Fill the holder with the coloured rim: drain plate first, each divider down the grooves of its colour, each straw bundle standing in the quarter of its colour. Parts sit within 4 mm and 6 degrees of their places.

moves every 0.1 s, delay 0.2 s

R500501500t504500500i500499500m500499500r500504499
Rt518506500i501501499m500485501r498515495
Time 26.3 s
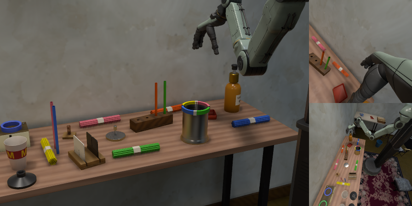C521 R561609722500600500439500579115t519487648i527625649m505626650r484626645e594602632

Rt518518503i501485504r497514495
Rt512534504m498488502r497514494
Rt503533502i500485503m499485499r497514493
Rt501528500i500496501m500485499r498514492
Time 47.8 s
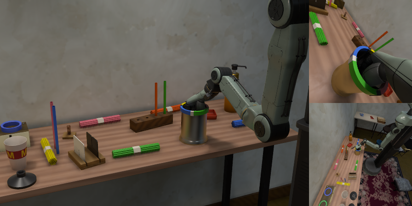C521 R549679670511599503425506566001t544546648i531584648m507549577r478675615e600644576

Ri498502500m499499501r499500500
Ri498500500m498499503r499502497
R500501501t499499500m498500504r500502497
R500496501r501502497
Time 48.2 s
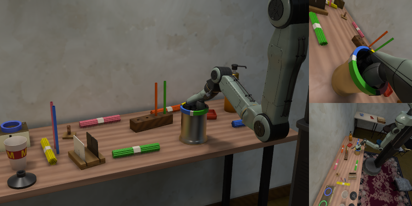C521 R549679670511599503425506566002t544546648i530585649m508548575r477673617e600644576

R499490501t498499499i499501499m500501502r503502497
R499484502t498498500m501501501r503502497
R499478502i499501500m501500499r501502497
R500470501m501500498r499502497
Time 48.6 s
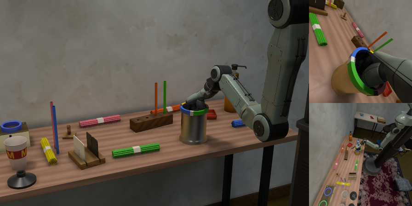C521 R548677670511599502425507566001t543546647i529584648m506548579r478672619e600644577

R500464500
R500463500t502501500r498502497
R500464500t499502501
R500471500t497502501r499502497
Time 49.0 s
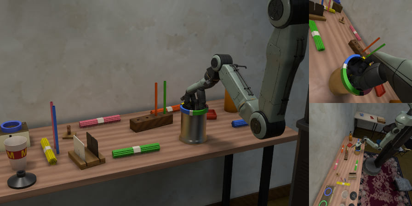C521 R548664671511599503425506566003t542544647i528584648m507549578r479671621e598643581

R500481500t496501501r500502497
R500491500t497500500r500502497
R500497500t498500500r500502497
Rr500502497
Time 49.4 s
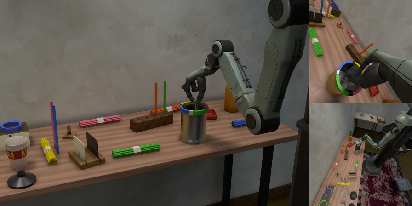C521 R548651670511599503425507566001t540546648i528585648m507549577r478669623e595642588

R500501500r500502497
Rr500503497
Rr500503497
hold
Rr500502498
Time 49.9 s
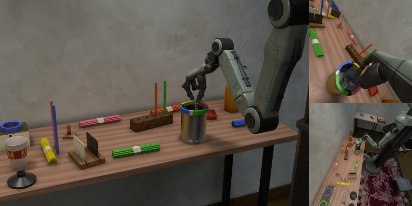C521 R548650670511599502425507566001t538546648i528585648m507549577r478668624e595642589

Rt482487500i499495502m500495517r502471520
Rt485488500i499499502m499515560r506416524
Rt486487500i499503501m498540569r505430520
Rt494485500i500508500m498547548r502464503
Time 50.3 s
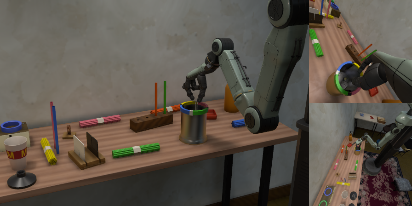C521 R548650670511599502425507566004t529540649i527583649m507544588r480653636e595642589

Rt497484500i500510500m499531515r500495498
Rt499485500i500511500m500514502r500503498
Rt500487500i500511500m500513501r501505498
Rt500488500i500511500m500514501r500509499
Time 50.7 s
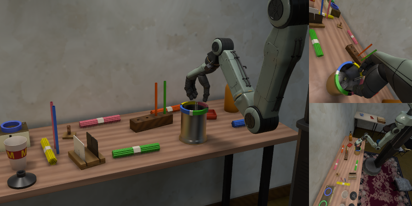C521 R548650670511599502425507566049t520522649i527591650m505589649r483596646e595642589

Rt500488500i500511500m500514500r500510500
Rt500489500i500511500m500512500r500511500
Rt500489500i500510500m500511500r500511500
R500497500t500490500i500508500m500511500r500511500e499495502
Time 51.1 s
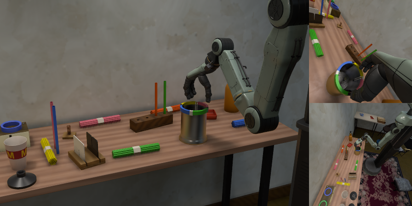C521 R548650670511599502425507566080t520507649i527606650m505606650r484606645e595642589

R500489500t500491500i500511500m500511500r500509500e499487502
R500481500t500492500m500511500r500508500e499481503
R500477500t500492499r500507500e498479504
R500478500i500504499r500506500e498479504
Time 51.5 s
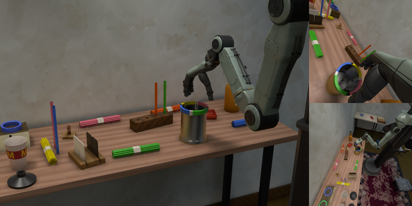C521 R548646670511599502425507566108t519494649i527620650m505620650r484620645e595639589

R500480500i500503499e499479503
R500481500e499479502
R500485501e500480500
R500493500e501485498
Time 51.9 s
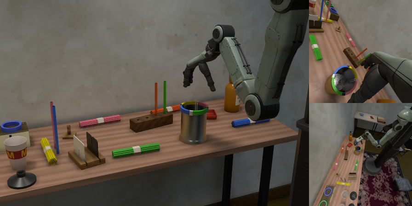C521 R548636670511599502425507566115t519487648i527625649m505626650r483627646e595630589

R500499500
hold
hold
hold
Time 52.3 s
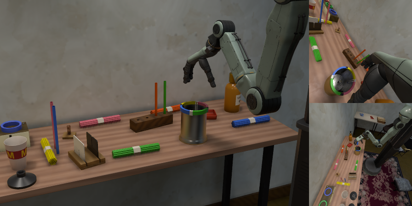C521 R548633670511599502425507566115t519487647i527625649m505626650r483627646e595624588

hold
hold
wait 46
R503506494499499499500
R506513487497498499500
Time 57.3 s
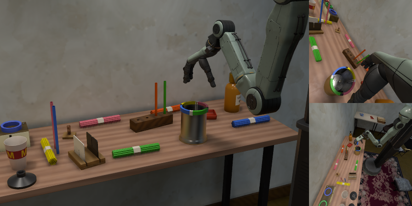C521 R548632671511599502425507566115t519487647i527625649m505626650r484627646e595624589

R511520478493495498500
R514525472490493497500
R512526476491494497500
R508524483494496497500
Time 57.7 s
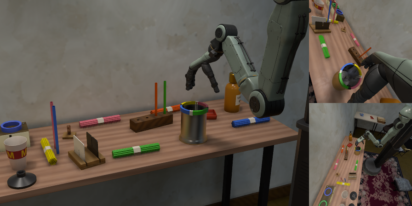C521 R552639663514599496422514561115t519487647i527625649m505626650r484627646e597625584

R504524492497498498500
R501526499
R500527502
R500528501
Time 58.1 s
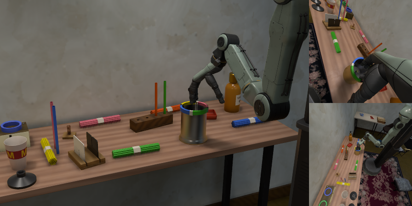C521 R555650656517598489419521555115t519487647i527625649m505626650r484627646e600626578

R500528501
R500527501
R500525501
R500523501
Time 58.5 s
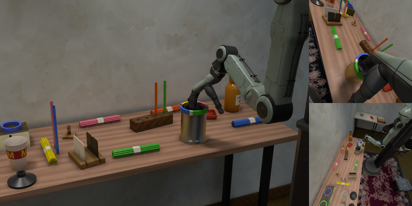C521 R555663657518598488420521555115t519487647i527625649m505626650r484627646e601626574

R500517501
R500511500
R500508500
R500507499
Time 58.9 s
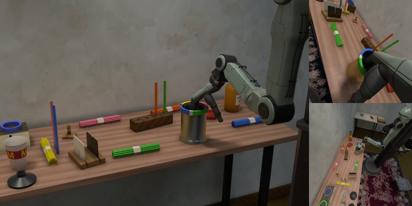C521 R555670657517598488420521556115t519487647i527625649m505626650r484627646e602626573

R500504497
R501503495m500501500
R501502495499500500500
R501500496
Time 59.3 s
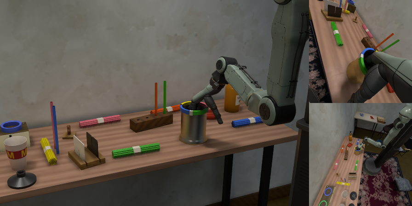C521 R555672657517598489419520556115t519487647i527625649m505626650r484627646e602626571

R501496498
R500490500
R499483501
R500477501
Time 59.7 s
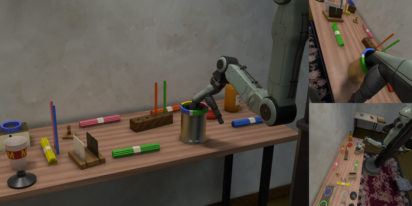C521 R555670655517598489419520556115t519487647i527625649m505626650r484627646e603626570

R500472500
R500469500
R500468500
R500470500
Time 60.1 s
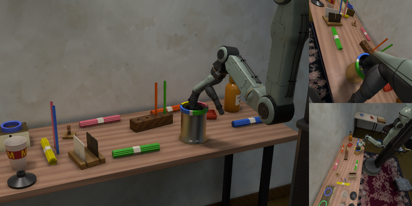C521 R555659656517598489419520556115t519487647i527625649m505626650r484627646e602626573

R500475501
R500482500
R500492500
hold
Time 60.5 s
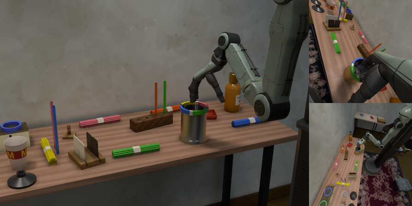C521 R555646656517598489419520556115t519487647i527625649m505626650r484627646e600626578

hold
R500501500
R499501501
R496500506
R492499512
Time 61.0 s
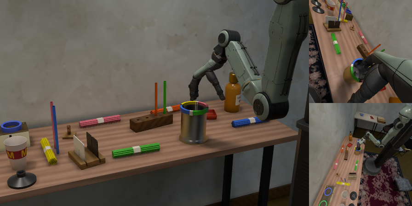C521 R555644656517598488419520556115t519487647i527625649m505626650r484627646e599626580

R487498522
R482498530
R479497534
R480496534500500500500
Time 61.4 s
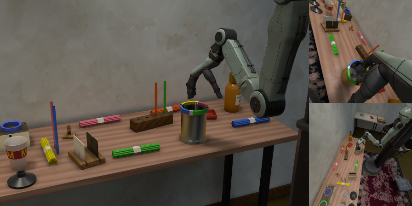C521 R552643661517598488419521556115t519487647i527625649m505626650r484627646e597625586

R484497527
R489498518
R495499509
hold
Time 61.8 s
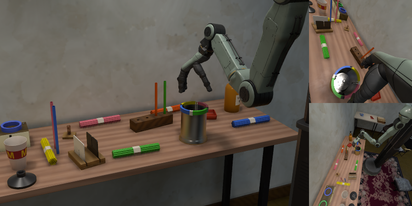C521 R544642676518598487419522555115t519487647i527625649m505626650r484627646e590620600

R500501500
hold
hold
hold
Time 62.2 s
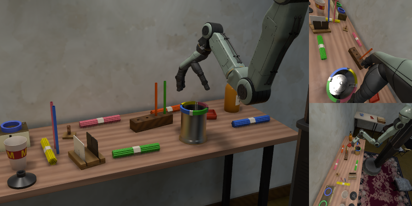C521 R542641678517598488419521555115t519487647i527625649m505626650r484627646e589620602

hold
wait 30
R504502493
R509503484
R517505473
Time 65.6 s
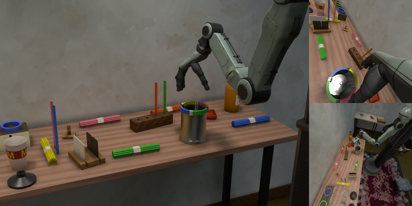C521 R543641678517598488419521555115t519487647i527625649m505626650r484627646e589620602

R522506464
R523507461
R521508465
R513515479
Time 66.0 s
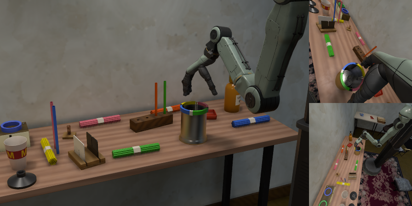C521 R552643662517598489419520556115t519487647i527625649m505626650r484627646e596624586

R505523492
R501529500
R500531502
R500531501
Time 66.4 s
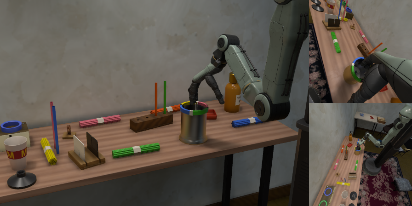C521 R555650656517598488419521556115t519487647i527625649m505626650r484627646e600626578

R500531500
R499529501
R499526501
R500519501
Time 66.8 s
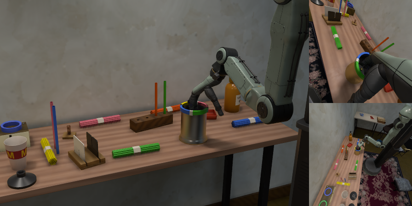C521 R555664657517598488420521555115t519487647i527625649m505626650r484627646e601626574

R500512500
R500508500
R500507500
R500505500
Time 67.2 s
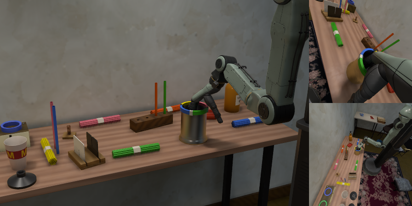C521 R555671657517598488419521555115t519487647i527625649m505626650r484627646e602626572

hold
hold
hold
R501504499
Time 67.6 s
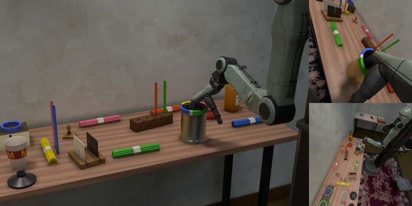C521 R555672657516598489419519556115t519487647i527625649m505625650r484627646e602626572

hold
R501504498m499502500
R501504497
R501504497
R501503496
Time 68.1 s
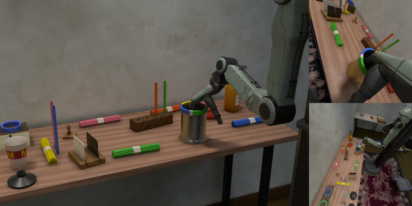C521 R555672657516598489419519556115t519487647i527625649m505626649r484627646e602626571

R501503496
R501503497m501499501
hold
Rm502498501
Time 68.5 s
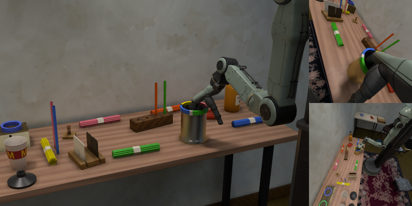C521 R555672656516598489419519556115t519487647i527625649m504628649r484627646e603626570

Rm502497501
hold
Rm502497501
Rm501497501
hold
Rm501497501
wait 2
Rm500497501
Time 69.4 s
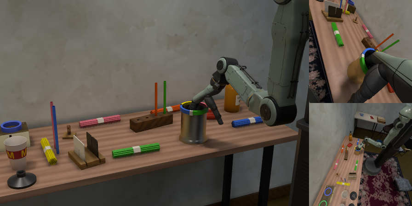C521 R555672656516598489419519556115t519487647i527625649m506626650r484627646e603626570

hold
hold
R501504499m500497500
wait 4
R501503498
R502503497m500499501
hold
R502503498
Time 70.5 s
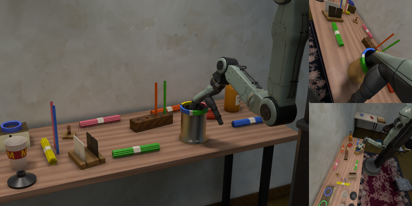C521 R555672656516598489419519556115t519487647i527625649m505625650r484627646e603626570

Rm500498501
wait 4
R500504500m499498500
R499504501
R499503502
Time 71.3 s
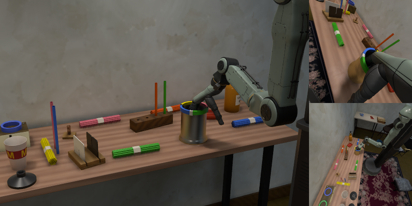C521 R556672655516598489419519556115t519487647i527625649m505626650r484627646e603626569

R499503502m500500501
hold
Rm500502500
Rm499503500
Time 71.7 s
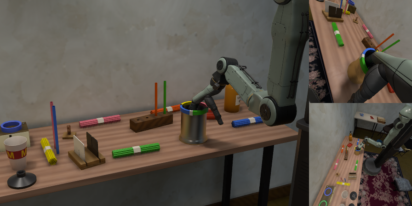C521 R555672656516598489419520556115t519487647i527625649m505623650r484627646e603626571

Rm499504500
hold
R501503500m499504500
R501498500m500505500
R501492499498501498500
R501483499m500501500
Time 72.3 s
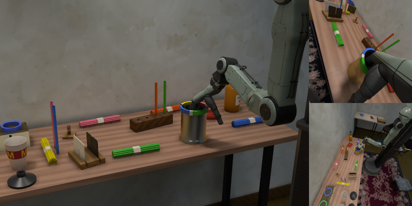C521 R555671656517598489419520556115t519487647i527625649m505626650r484627646e602626571

R501474500m500498500
R500467500
R500463500
R499462501
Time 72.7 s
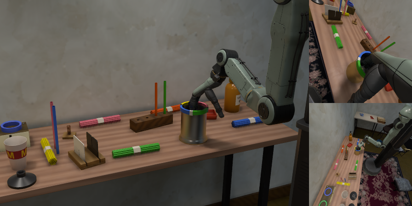C521 R556662656518598488420522556115t519487647i527625649m505627650r484627646e602626573

R498463504
R491467516
R482473529
R476487538
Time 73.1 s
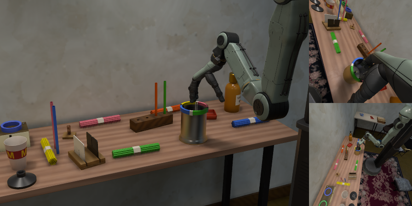C521 R554643659518598488420521556115t519487647i527625649m505626650r484627646e597625584

R476501540
R481507533
R487507522
R493505511
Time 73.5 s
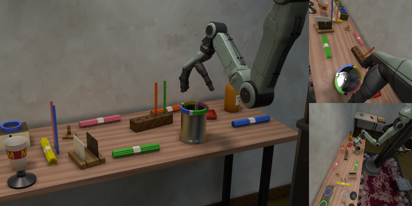C521 R545640673518597486420523556115t519487647i527625649m505626650r484627646e591621598

hold
R500502500
hold
hold
